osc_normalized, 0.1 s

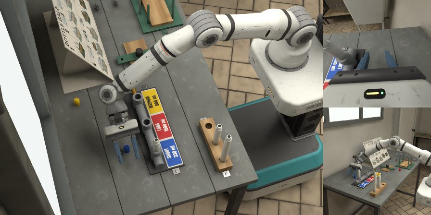R 758 218 54, 1 83 -56, 100 -2 0, 46. Base. Camera 937 976 1617, -19 -49 -85, -94 34 1

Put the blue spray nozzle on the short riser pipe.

[0.000, 0.000, 0.000, 0.000, 0.000, 0.000, 0.17, 0.000, 0.000, 0.000]
